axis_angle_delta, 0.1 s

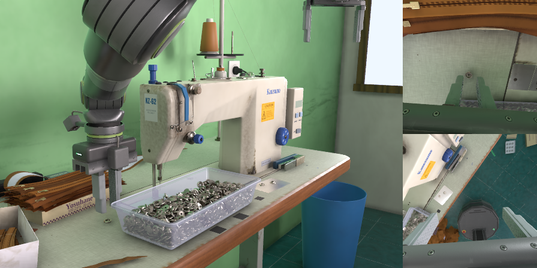R 597 55 353, 0 0 -100, 0 -100 0, 110. L 343 553 37, 1 0 -100, 75 -66 1, 22. Camera -370 419 313, 98 -5 -20, -5 -100 1

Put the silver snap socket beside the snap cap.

right position: 0.0 0.0 0.0; rotation: 0.70 -0.69 0.15 0.1
left position: -0.1 0.3 -1.0; rotation: 0.13 0.96 -0.24 0.5
